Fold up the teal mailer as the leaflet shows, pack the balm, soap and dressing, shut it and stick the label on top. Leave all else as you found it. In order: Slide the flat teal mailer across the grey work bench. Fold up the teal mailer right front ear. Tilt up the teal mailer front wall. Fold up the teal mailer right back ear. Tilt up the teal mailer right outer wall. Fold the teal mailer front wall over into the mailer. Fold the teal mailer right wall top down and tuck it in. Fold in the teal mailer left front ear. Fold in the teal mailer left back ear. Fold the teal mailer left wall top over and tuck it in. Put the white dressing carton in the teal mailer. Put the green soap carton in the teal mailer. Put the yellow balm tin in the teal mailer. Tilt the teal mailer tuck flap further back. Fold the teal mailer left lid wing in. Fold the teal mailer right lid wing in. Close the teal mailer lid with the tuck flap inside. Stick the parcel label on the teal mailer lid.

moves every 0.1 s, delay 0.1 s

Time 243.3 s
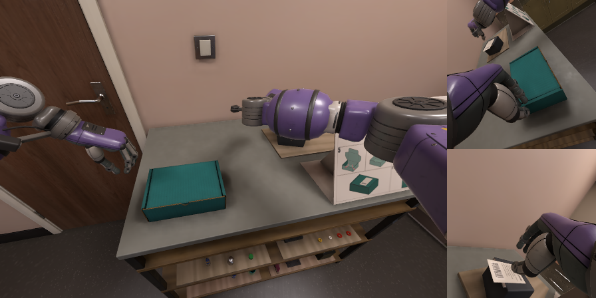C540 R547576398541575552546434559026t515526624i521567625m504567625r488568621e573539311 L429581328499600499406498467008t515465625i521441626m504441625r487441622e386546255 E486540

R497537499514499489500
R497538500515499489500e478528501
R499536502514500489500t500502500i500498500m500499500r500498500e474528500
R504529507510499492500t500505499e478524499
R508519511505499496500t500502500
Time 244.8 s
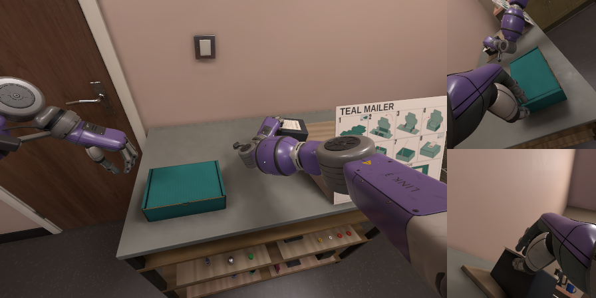C540 R552598406554547570528412537011t515533624i521559625m504559625r488560621e557559311 L429581328499600499406498467008t515465625i521441626m504441625r487441622e386546255 E486540

R501500501t500504500i500495500m500495500r500495500
R501500501t500504500i500495500m500497500r500495500
R502501502t500504500i500499500m500500499r500495500
Rt500504500r500495500
Rt500505500m500501500
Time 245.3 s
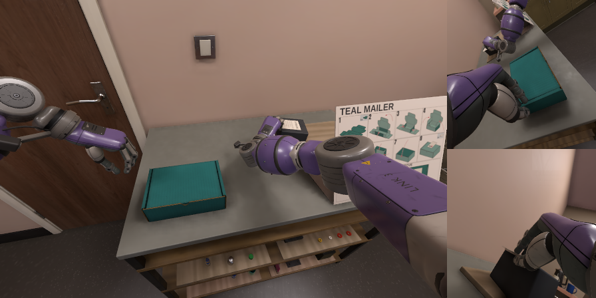C540 R552597407554547570528412537003t515538625i521556626m504556625r487553622e557559311 L429581328499600499406498467008t515465625i521441626m504441625r487441622e386546255 E486540

Rt500501499i500497499r500499500
Rt501505498i499494498m500498500r500498499
Rt501509496i499491497m500497499r501497499
R501500501500500501500t501511496m500497498
R501495501r501497499
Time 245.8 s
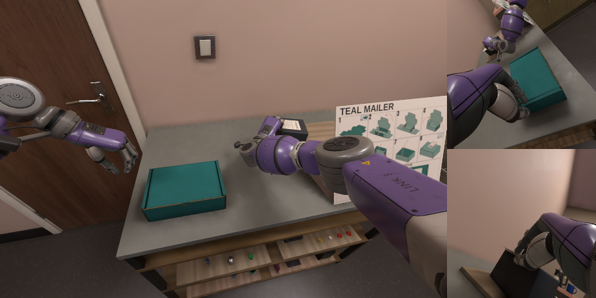C540 R552597407554547570528412537000t515540624i521554625m504555625r488553622e557559311 L429581328499600499406498467008t515465625i521441626m504441625r487441622e386546255 E486540

R501490501
R500486500m500499500
R500484500t501508497m500499500r500497499
R499483500
R499483500
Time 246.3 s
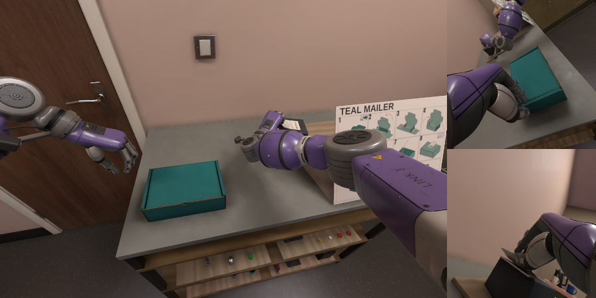C540 R552590407554547570529412537000t515542623i521553625m504554624r488551622e561555312 L429581328499600499406498467008t515465625i521441626m504441625r487441622e386546255 E486540

R498482498
R498480497e508485502
R498475496e509483502
R497472496e509483501
R498471497e509484500
